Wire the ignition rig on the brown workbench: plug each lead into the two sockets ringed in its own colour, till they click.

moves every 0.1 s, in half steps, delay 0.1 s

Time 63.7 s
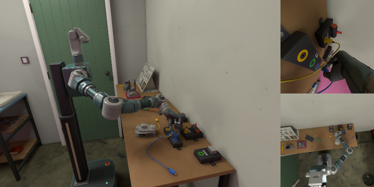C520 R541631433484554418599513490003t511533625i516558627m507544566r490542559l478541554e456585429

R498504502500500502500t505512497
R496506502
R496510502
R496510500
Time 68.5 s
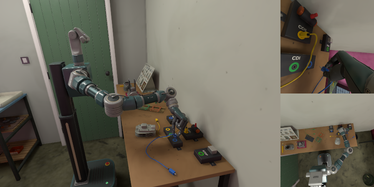C520 R539625423461581456584511447003t511534625i516559627m506544565r490542557l478541552e458582430

R494494477515530485500
R492494477515530485500t503511497r500500501l501500501
R492496479515528483500
R492496479514528481500
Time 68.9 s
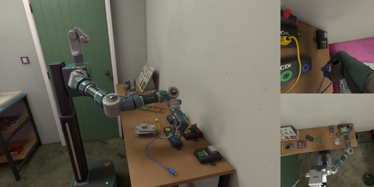C520 R538625419463590475571510431003t511534625i516559627m506544565r490542558l478541552e456582428

R494496479512530481500
R494500479511530483500
R492502481512530481500e489496487
R492502481510530479500
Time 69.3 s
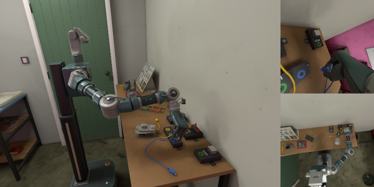C520 R538625414473596491555508417003t511534625i516559627m506544565r490542558l479541553e453582425

R490502481510528479500
R491506483508528479500
R491508483506530478500
R491510485506530478500
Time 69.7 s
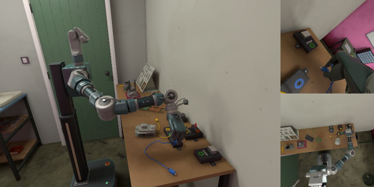C520 R537627410488599502536506407003t511534625i516559627m506544565r490542558l479541553e449583421

R491512487506528478500
R491514489504528478500
R491514491502530476500
R491514491502530476500
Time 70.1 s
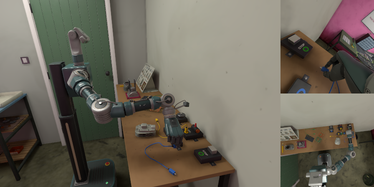C520 R536631408506600506516505401003t511534625i516559627m506544565r490542558l479541553e445585418

R493514493500528478500
R493516493498528478500
R492516495498528478500
R492516495496530478500
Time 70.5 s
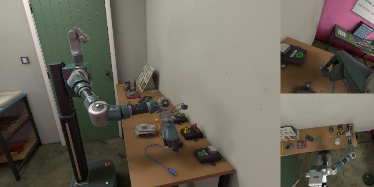C520 R536634406524597502495503400003t511534625i516559627m506544565r490542558l479541553e442588417

R492518497494530477500
R494520500494528477500
R494520501492528477500
R494518501492528477500
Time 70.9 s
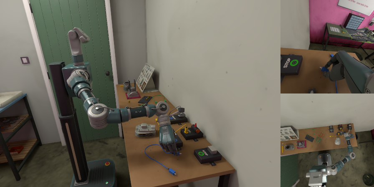C520 R535639405540591490473501404003t511534625i516559627m506544565r490542558l479541553e440592418

R496516502492524481500
R498512502493520485500
R496510504495514492500
R496508504497510494500e505504506
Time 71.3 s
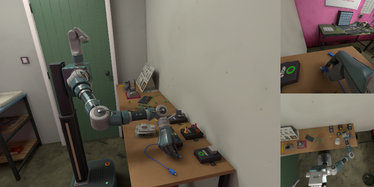C520 R535642404547586479459500409002t511534625i516559627m506544565r490542558l479541553e441595420

R496510504
R498508502498502498500
R498504502
Rt503512496i502486495
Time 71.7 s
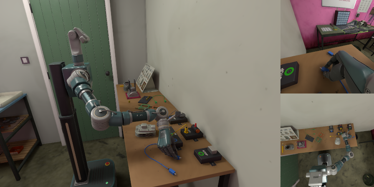C520 R535643404548584477457500410002t511534625i516559627m506544565r490542558l479541553e442596421

Rt503514496i503484495m500501499r500500499l500500499
Rt503515495i503483494r500500498
Rt503512497i502487496r500500499
R498500502t501504499i500496499m500499500
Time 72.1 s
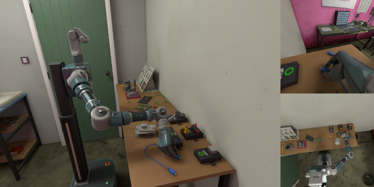C520 R535643404548584477457500410002t511535625i517558627m506545564r490542557l478541552e442596421

R498498500t500499500i499501500m500499501r500500501l500500501
Rt500498500i499501500
R498496502t500501500i499499500
R496492502t500500499i499500500
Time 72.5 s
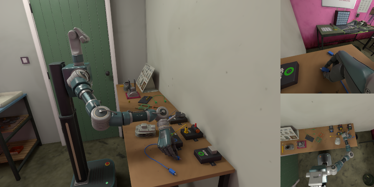C520 R535643404548585477457500410005t511533625i516560628m506544565r490542558l478541552e442596421

R496490502t500496500i499503499
R496488504498500496500t502491500i499510498m500499503r500500502l501499502
R493486507497500492500t504486499i500517496m500500506r500501504l501498503
R489488509493500485500t503492499i500511497m500500503r500498506l500499502
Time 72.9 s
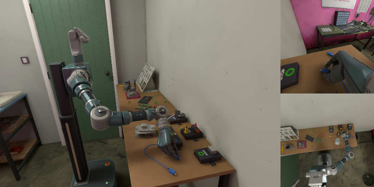C520 R535641405551583476457500410016t513525625i515567626m506543568r490543560l478540554e441595420

R487492509492500481500t502498500i500504499m500500502l501498503
R487496509492500481500i500498501m500500504r500500502l501499503
R489496511491500485500t501502500m500500505r500500502
R489496509495500492500m500500502l500500502
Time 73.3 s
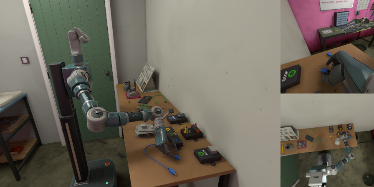C520 R533640406561574471457500410020t515522624i515571625m506543573r490541564l479539558e437596417

R491496507m500500501
R494496505m500500501r500499501
R496498506l500501501
R496498504
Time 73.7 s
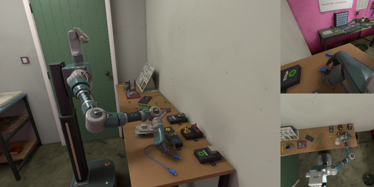C520 R532639407562573470457500410019t515523624i515571625m506543574r490540566l479539559e436596417

hold
hold
hold
R502500496502494504500i500499500
R505502490505488510500t500505499i500494499m500500499r500500499l500500499
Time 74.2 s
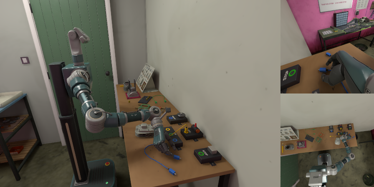C520 R532640407561574472458500409019t515523624i515571625m506543574r490540566l479539560e436595417

R505506488507484515500t500501500i500498500m499500500r500500499l501500500
R503510490507482517500t500503500i500497500m499500500
R501512492505486514500t501509499i501491498m500500498r500500498l500500499
R498512496503492508500t500500501i500498500m500500501r500500501l500499500
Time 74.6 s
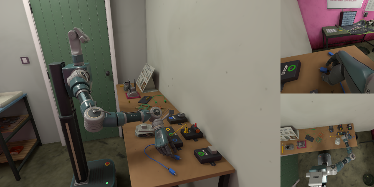C520 R533642405555582482469500405012t515528624i516565625m506543573r490540565l479539559e435593415

R498510500502496504500i499502501r500500501l500500501
R498506500i499505501l500500501
hold
R496500502
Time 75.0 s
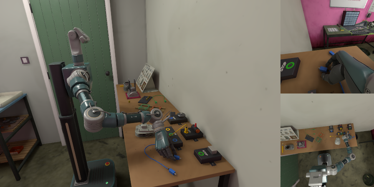C520 R533644405554583484471500404015t515526625i515567625m506543575r490540566l479539560e435594415

hold
R498498502
Rt500505500i500498500
Rt500507499i500496500
R498496502t500507499i500496500
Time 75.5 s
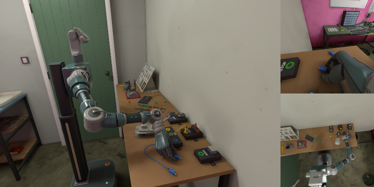C520 R533644405554583484471500404012t515528625i515566625m506543575r490540566l479539560e435594415

Rt500505500i500495500
Rt500503500i500495500
Rt500503500i500495500
Rt500504500i501495500
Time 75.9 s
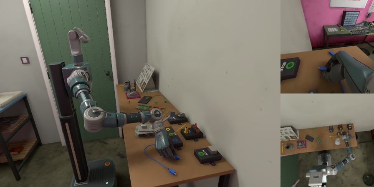C520 R533644405554583484471500404004t515534624i515561626m506543575r490540566l479539560e435594415

Rt500504499i501496499m500500499
Rt501511496i502490496m500500497r500501498l500500498
Rt502517493i503483493r500500497l501500497
Rt502518493i503483493m500500497r500500497
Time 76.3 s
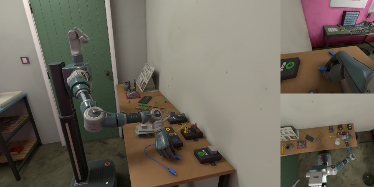C520 R533644405554583484471500404002t515535624i516559625m506543573r490541565l478539559e435594415

Ri502483493m501500497r500500497l501501497
Rm501500497r500500497
Rm500500497r500500497l500500498
Rm500500497r500500497l500500498
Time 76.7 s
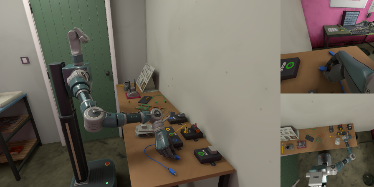C520 R533644405554583484471500404001t515536624i516559625m507544569r490540561l479540555e435594415

hold
Rm500500497r500501497l500501498
hold
Rm500500497l500501498
R498496502m500501498r499501499
R498486502500498502500t502516495i503484494m500501498l500501499
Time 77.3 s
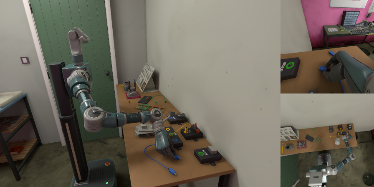C520 R533644405554583484471500404001t515536624i516559625m507544564r490541557l478541551e435594415

R498474502500494504500
R498472500501484508500t502515495r500501499
R498478500503476512500i502485495
R498480500501472514500r500501499e489472483
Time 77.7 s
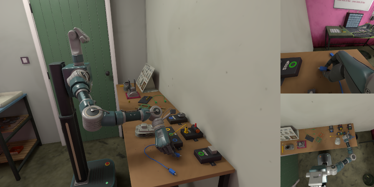C520 R533640405550586490481500402002t515535624i516559625m507545563r490542556l478542551e433590413

R500480500501470516500e491472485
R502480502501468516500e493476487
R502482504499468516500
R501482506499468516500
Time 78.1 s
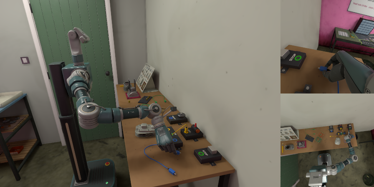C520 R533636405540592501505499400002t515535624i516559625m507545563r490543556l478542551e432585410

R501482508497468518500
R501484510495468518500
R501484512495468516500
R503484512495468516500
